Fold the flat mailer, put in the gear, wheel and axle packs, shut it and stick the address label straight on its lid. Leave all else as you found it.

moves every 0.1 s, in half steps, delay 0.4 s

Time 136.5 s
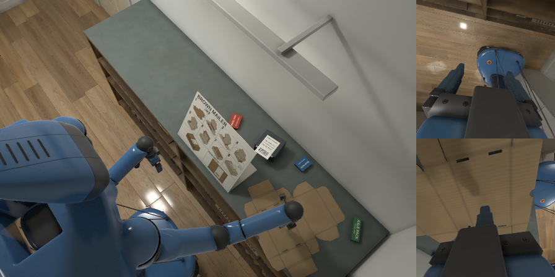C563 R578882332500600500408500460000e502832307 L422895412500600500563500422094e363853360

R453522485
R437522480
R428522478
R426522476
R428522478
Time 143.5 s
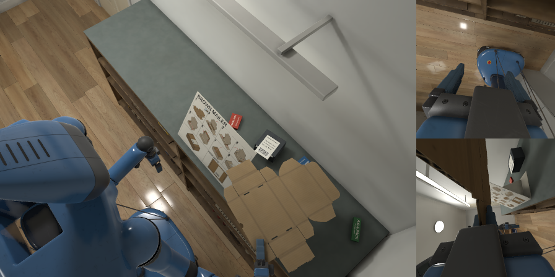C563 R541823308497497600506600503007e472850277 L422895412500600500563500422094e363853360

hold
hold
L500498500
R499490502e500490500 L500490500e500490500
R499474502e500474500 L500474500e500474500
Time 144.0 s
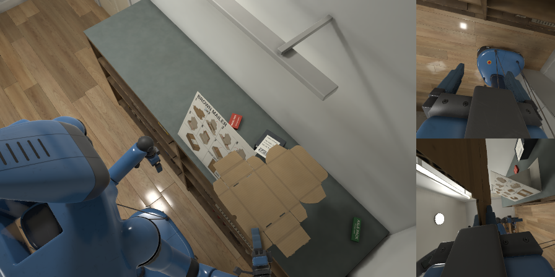C563 R538819313490497599507600504007e473850279 L422895412500600500563500422094e363853360

R500458500e500462500 L500458500e500462500
R498448499e503458500 L500450500e502458501
R498448499e503458500 L500450500e502458501
R500454500e501458498 L499456502e500460500
R500462500e500460500 L499462502e498460499
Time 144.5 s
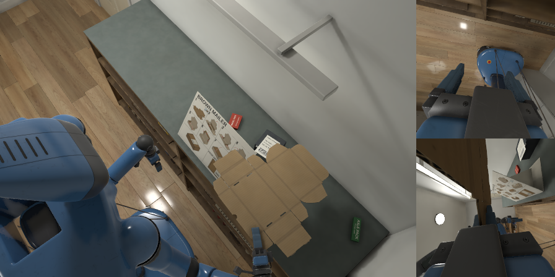C563 R538814314490497599506600504007e473845279 L422889412500600500563500422094e363848360

R500474500e496462502 L500474500e497460497
hold
hold
hold
hold
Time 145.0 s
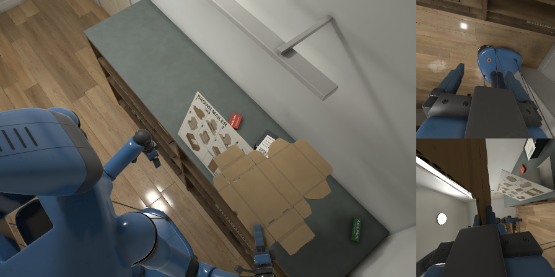C563 R538802313490497599507600504007e473833279 L422878412500600500563500422094e363837360

hold
hold
B500503500
B501509500
B502515500
B502520500
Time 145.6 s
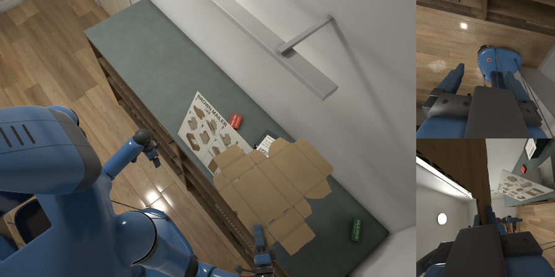C563 R538802313490497599507600504007e473833279 L422878412500600500563500422094e363836360

B503524500
B503529500
B504534500
B504539499
B505543499
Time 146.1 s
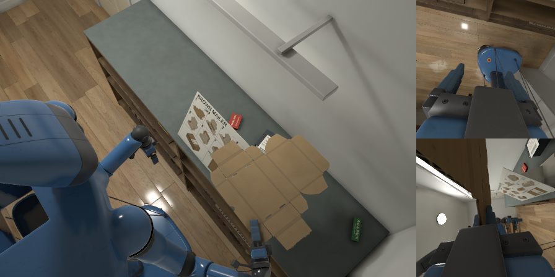C563 R533802321490497599507600504007e468833286 L417878419500600500563500422094e358836367

B505547499
B506550500
B506554500
B506557499
B507560499
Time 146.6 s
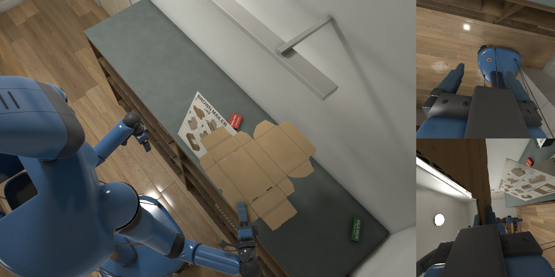C563 R521803339490496599507600504007e456833305 L405878438500600500563500422094e346836387

B507562499
B507564500
B507566500
B508568499
B508568499
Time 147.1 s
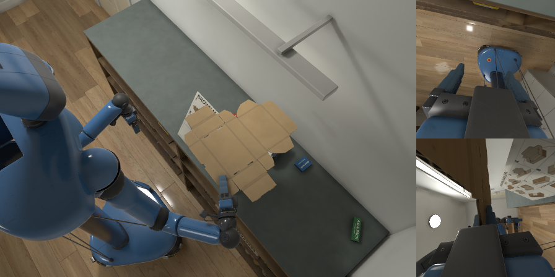C563 R504802366491497599507600504007e439833332 L388878466500600500563500422094e329836414

B508569499
B507568499
B507568499
B507567500
B508566500
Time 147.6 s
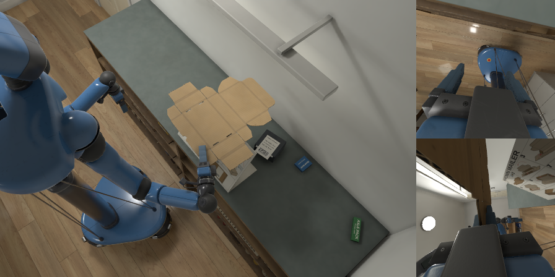C563 R484802399491497600507600504007e418833364 L368878498500600500563500422094e309836447

B507564499
B507562499
B507560499
B507558500
B506554500
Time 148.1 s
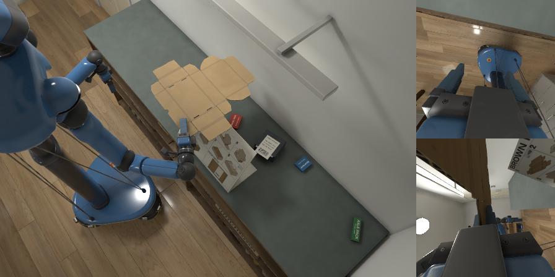C563 R464802430491497600507600504007e398833396 L348878530500600500562500422094e289836478

B505550499
B505547499
B505543500
B504539500
B504534499
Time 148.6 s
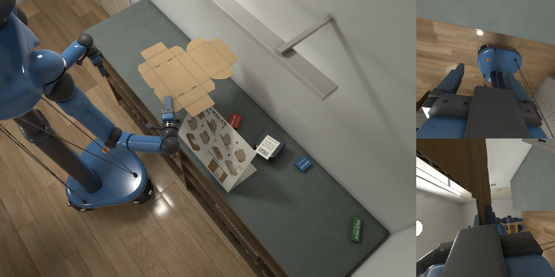C563 R447802457491497600507600504007e382833423 L332878557500600500562500422094e273836505

B503529499
B503524500
B502519500
B502514500
B501509500
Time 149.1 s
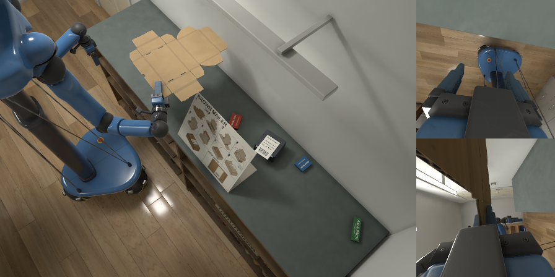C563 R436802475492497600507600504007e371833440 L321878575500600500562500421094e262836523

hold
hold
hold
hold
hold
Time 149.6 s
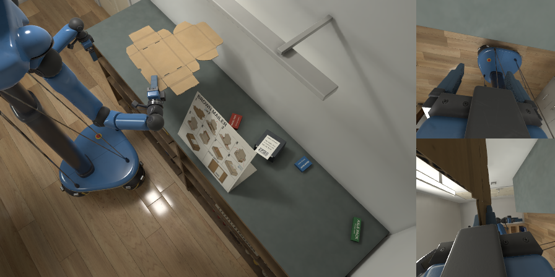C563 R432802480491497600507600504007e367833446 L317878580500600500562500422094e258836529

hold
R485528529 L520492539504494485475
R472558555 L544484573509488472460
R468566566 L550482582509486469460
R469566565500498500500 L546484574505486471460
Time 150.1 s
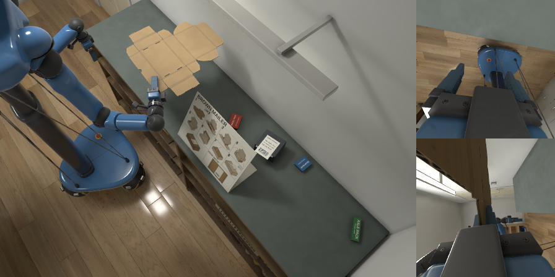C563 R433802480491497600507600504007e367833446 L318878580500600500562500422094e258836529

R469568562 L542486563497482478460
R469566562500498500500 L537490550488478486463
R469566562 L533492536482478491500
R467566561 L530492529475478493486
R463566557501498498500 L527492527471476495500
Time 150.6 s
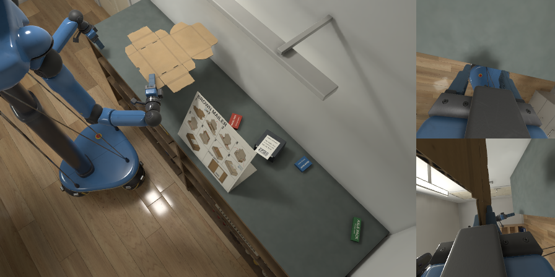C563 R425820497491496600507600504007e353837453 L330874600525597506571486431054e268838535

R456566552 L527494527471476495495
R448562540500498500500 L527494527472476496500
R436562529 L527494527472476496495
R431562527500498500500 L527494527471476495500
R429560525502496501500 L529492525471476495495
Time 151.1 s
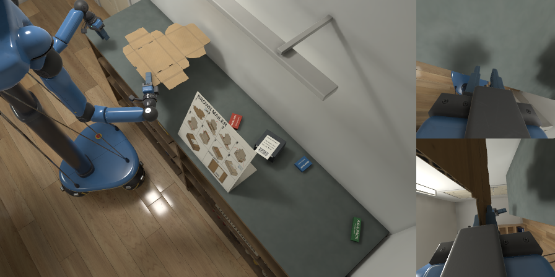C563 R415839513489496599507600505007e341838456 L339872608532594489582467454021e278838550

R430560524 L527492527472476496500
R429562525500498500500 L527494527472476496497
R431562527 L527494527471476495500
R432562525500496500500 L529494525471476495494
R434564522 L533494523472476496500
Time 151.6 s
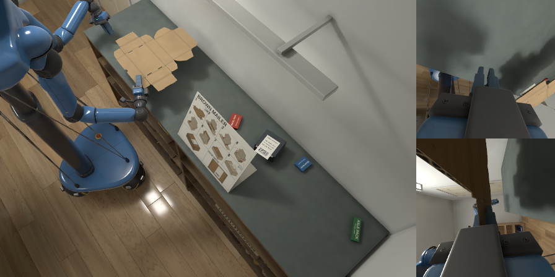C563 R396856521487496599506600505007e327837455 L347871616540587472588455485011e285834564

R441568517 L539496518474476497500
R455578508 L552498505473474499500
R470584499500498500500 L567502492473474502500
R484574495495498506500 L582504480472476503500
R491554495490500513500 L584506474473478505500
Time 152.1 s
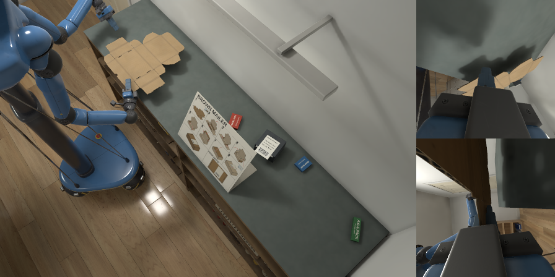C563 R377875528485496599506600505007e320836451 L356869622551576460586453519000e290830575

R497528498491500508500 L552504482485486503500
R498508499 L515498494
L498498499
hold
hold
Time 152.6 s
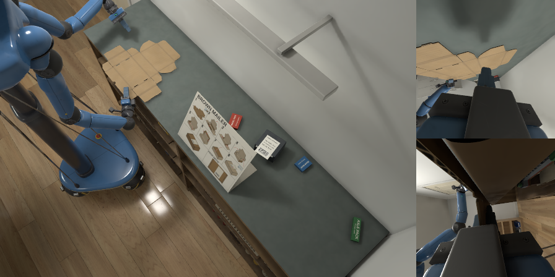C563 R373892528485500599500600500007e326837452 L375871618557568454581463546000e297826578

hold
R503500500
hold
hold
hold
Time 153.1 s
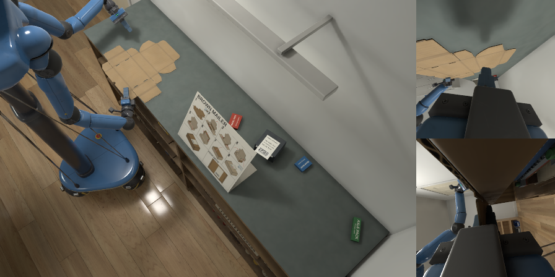C563 R373892528485500599500600500007e326837452 L375870618558568454580463546000e297827578

R500488497508502503500 L510522477
R498476496518502506500 L518544458
R498472496522500507500 L513532467
R501472496522500507500 L506510489
R500472497522502507500
R497474498519502508500 L503500500500502497500
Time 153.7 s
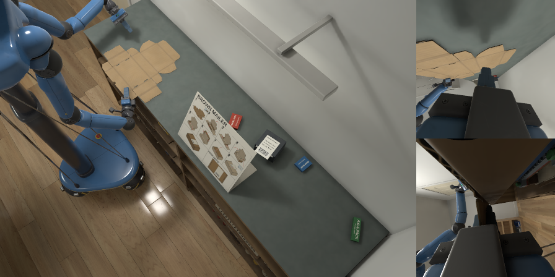C563 R373890528485496599498600504007e326837452 L376874615557568454581463546000e297828575

R497484498512500504500 L519510482498508486500
L539522464498512473500
R500498500 L548528456498514470500
L548530452500512474500
L547528450500508480500
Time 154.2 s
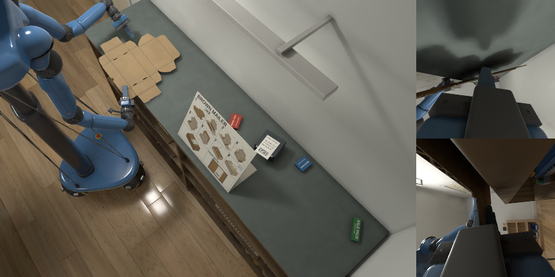C563 R372883527487476596491597523007e329838453 L378877611558566453580461545000e297828575

R500500500501500498500 L542526454500506487500
R499512502499500489500 L524514473501502493500
R499524502496502479500 L506504492500500497500
R499528502494502475500
R498530503493502474500
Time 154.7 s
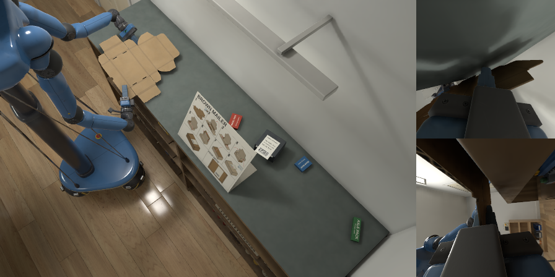C563 R372883527487476596491597523007e329838453 L391885598566551445574444537000e303826575

R496532505493502474500
R498530503493502477525
R497518500496500486500
hold
hold
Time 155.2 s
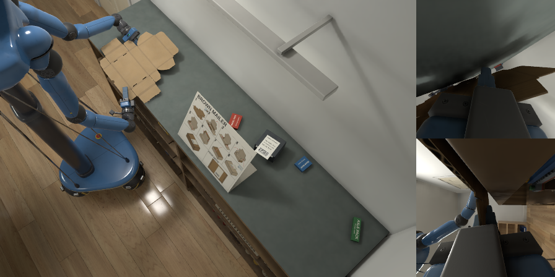C563 R372890527485483597512597519007e333838454 L393886596567550445573442537000e304826575

hold
hold
R500500500
hold
R496500499497502500500
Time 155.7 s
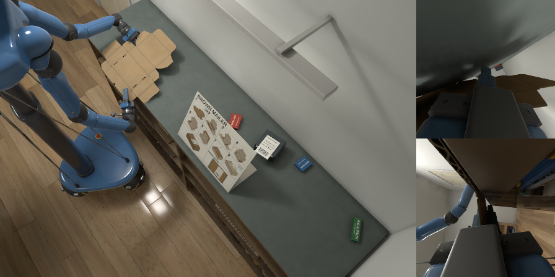C563 R372893527484486598520597517025e334838455 L393886596567550445573442537000e304826575

R477506494493510502500
R457510487488516506500
R448512485487520507500 L498498499
R447512486487522507500
R450512486487520507500
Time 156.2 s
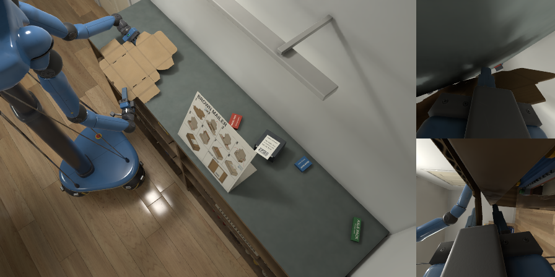C563 R370894527487489599520597513032e330838453 L393887596567550445573442537000e304826575

R454510487488518506486
R470486489484512508500
R489454494477506510500
R505436504474502510500
R519432518471502510479
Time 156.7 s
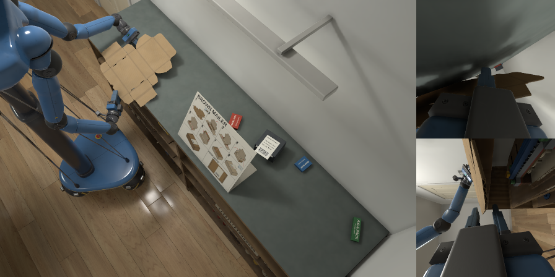C563 R356897524506502600514599497032e312832439 L393886596567550445573442537000e303826575

R538440533470502509489
R556462549473502509500
R573482563474504510500
R578492572473504509494
R575502567475502509500
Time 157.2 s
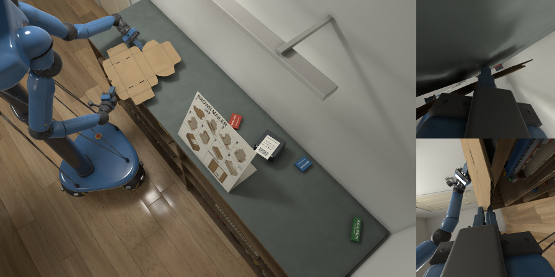C563 R358882526507528596504596471007e303824424 L393886597568550446573442537000e304826575

R568522562485500506500
R556536549492500501500
R525546523
R503550500
R495552491
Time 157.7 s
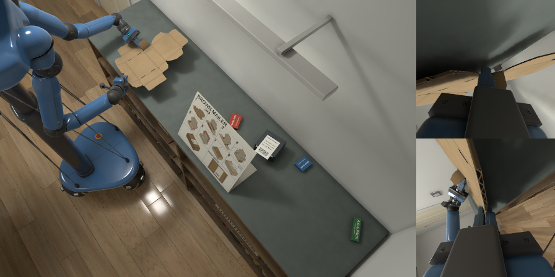C563 R377880542507546589496589454007e318833436 L393886597567550445573442537000e303826574

R493546492
R494532495
hold
hold
hold
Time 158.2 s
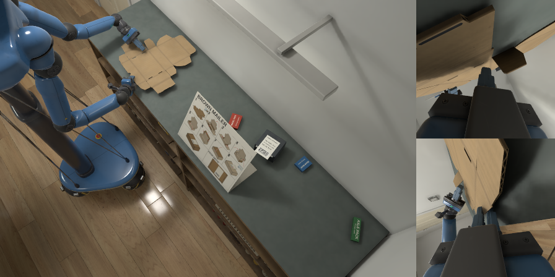C563 R381889545508544589496590456011e323835440 L393886596567550445573442537000e304826574

hold
L503502502
L506502505
hold
hold
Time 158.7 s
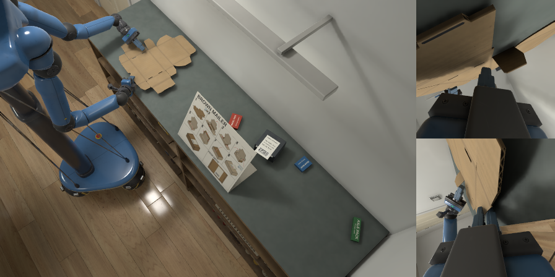C563 R381889545508543590496590457010e322835440 L393886596567550445573442537000e304826575

hold
hold
R497514498 L486476517500496510500
R498498499 L470450535501490521500
R500496500 L462452544501488524500
R494498498 L456466546500490523500
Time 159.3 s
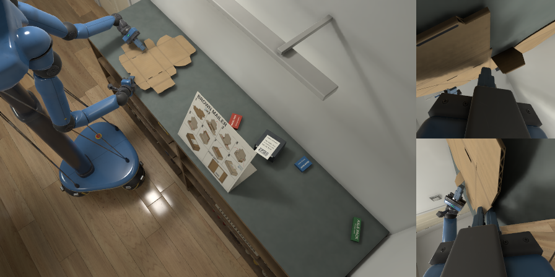C563 R381889545508543590496590457010e322835440 L393886596567550445573442537000e304825575

R474504485501498498500 L449484552500490523500
R451506472508496499500 L449496554501490521500
R442506467511496499500 L468502534502494514500
R441508469511496499500
R447510471516496500500 L500500500
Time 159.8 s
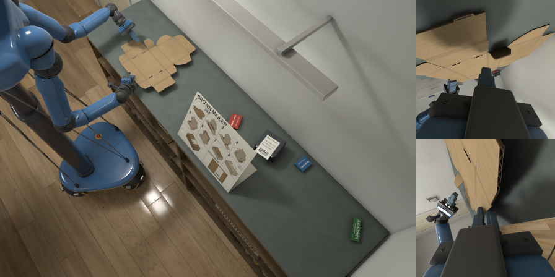C563 R380888545508546589496589454010e321835438 L384876607561562451579456543000e298828574

R453512473521494499500
R459514478527494498500
R466516481531494496500
R470516484531496496500
R474514485530498498500
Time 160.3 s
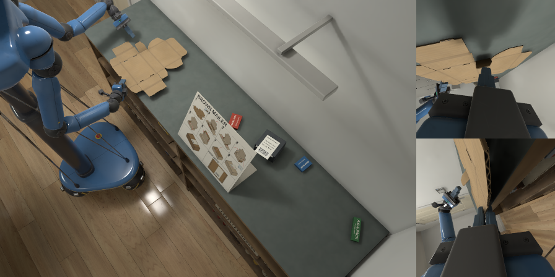C563 R366888537507530595497595470007e314831431 L378876613557568454581463546000e298827576

R483508489517498498500
hold
hold
R498500499501500498500
hold
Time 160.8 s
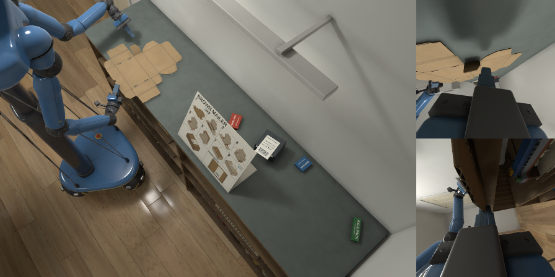C563 R358892533504501600499600499003e318833435 L378877613557568454581463546000e298828576

hold
hold
hold
L498500499
L497500498
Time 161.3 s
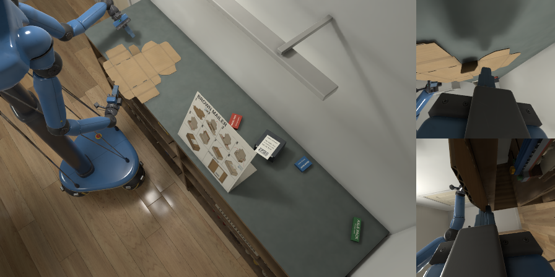C563 R358892532504501600500600499003e318833434 L378877613557568454581463546000e298827576

hold
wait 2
R501500498500500500514
hold
R500498500
hold
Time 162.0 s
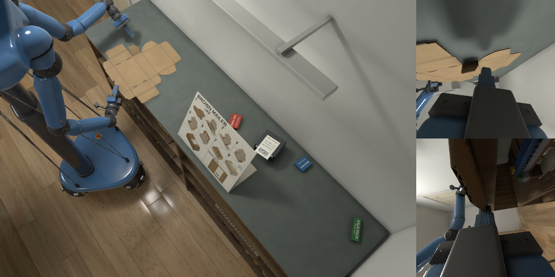C563 R358892532504500600500600500003e318833435 L378877613557568454581463546000e297828575

hold
hold
R511500499500504500500
R532502495500508500500
R545500492500512500500
R550500491500514500500
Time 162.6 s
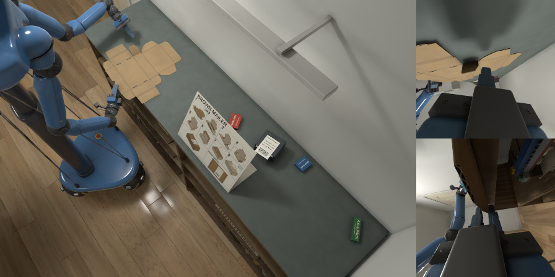C563 R358892532504500600500600500017e317833435 L378877612557568454581463546000e297828575

R538500494500510500500
R518500496
R504500498500502500500
hold
R497500500500500500484
